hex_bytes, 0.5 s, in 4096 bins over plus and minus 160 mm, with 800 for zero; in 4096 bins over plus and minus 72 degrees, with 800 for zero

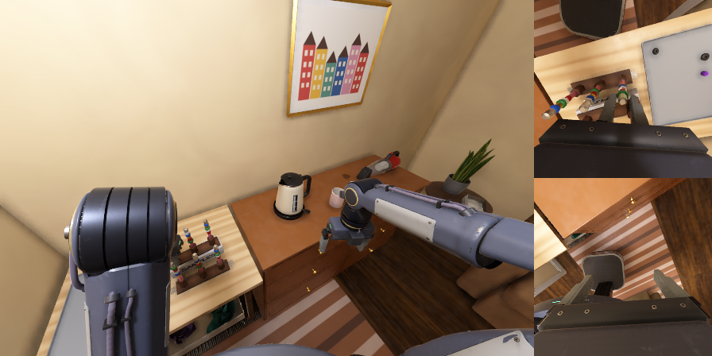R 232 505 318, 0 100 0, 100 0 5, 110. L -329 601 317, 0 100 -1, -99 0 -15, 25. Base. Camera 1567, 0 60 80, 100 0 0

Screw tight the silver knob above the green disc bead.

8008008008008008000007FC7FC8018018017F9FFF800800800
